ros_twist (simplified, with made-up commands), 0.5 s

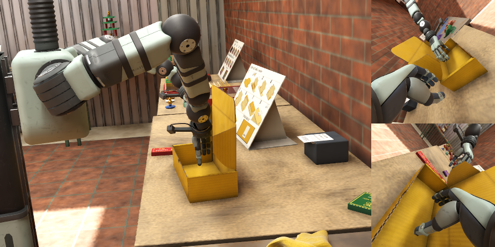R 463 21 77, 1 3 -100, 39 92 3, 74, tips 12 -4 105, 18 83 105, 4 83 106, -11 83 102. L 524 234 133, 5 -30 -95, -12 95 -30, 26, tips 13 -20 104, 18 -59 106, 3 -59 105, -11 -60 102. Base. Camera 56 -1273 537, 26 93 -25, 95 -29 -7

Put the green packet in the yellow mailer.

right_twist: {linear: {x: -0.046, y: -0.036, z: 0.111}, angular: {x: 0.00, y: 0.00, z: -0.34}}
right_gripper: {position: 0.074}
right_thumb: {thumb_x: 0.000, thumb_y: 0.000, thumb_z: 0.000}
right_index: {index_x: 0.000, index_y: 0.000, index_z: 0.000}
right_middle: {middle_x: 0.000, middle_y: 0.000, middle_z: 0.000}
right_ring: {ring_x: 0.000, ring_y: 0.000, ring_z: 0.000}
left_twist: {linear: {x: 0.015, y: 0.018, z: 0.024}, angular: {x: 0.41, y: 0.06, z: 0.00}}
left_gripper: {position: 0.027}
left_thumb: {thumb_x: 0.000, thumb_y: 0.000, thumb_z: 0.000}
left_index: {index_x: 0.000, index_y: 0.000, index_z: 0.000}
left_middle: {middle_x: 0.000, middle_y: 0.000, middle_z: 0.000}
left_ring: {ring_x: 0.000, ring_y: 0.000, ring_z: 0.000}
cmd_vel: {linear: {x: 0.000, y: 0.000}, angular: {z: 0.000}}
